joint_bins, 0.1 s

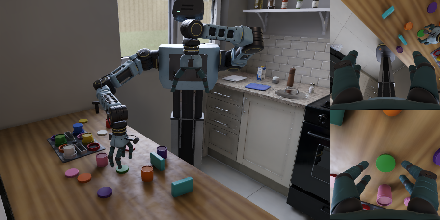R joints 53 46 -63 85 65 -87 50, 512 -270 51, -1 0 -100, 96 -28 -1, 68, tips 18 -42 131, 19 42 131, -19 42 131, -19 -42 131. L joints 118 13 -96 73 -64 98 -29, 485 19 379, 0 0 -100, 0 -100 0, 112, tips 19 66 131, 19 -66 131, -19 -66 131, -19 66 131. Torso joints 812. Base. Camera 1446 32 648, -93 -11 -35, -11 99 0

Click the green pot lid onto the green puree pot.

128 128 128 128 128 128 128 156 128 128 128 128 128 128 128 128 128 128 128 128 128 128 128 128 128 128 128 255 128 128 128 128 128 128 128 128 128 128 128 128 128 128 128 128
